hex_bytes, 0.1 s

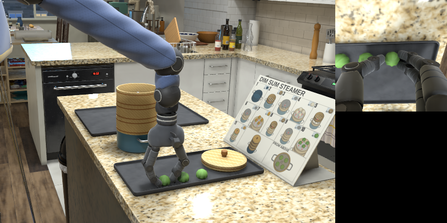R 9 556 1129, 0 100 -1, -95 0 -31, 28, tips 0 -26 176, 15 25 178, -15 25 178. Base. Camera 583, 1 29 96, 100 -3 0

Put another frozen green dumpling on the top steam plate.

7F87FE769800800800E96800800800800800800800800800800800800
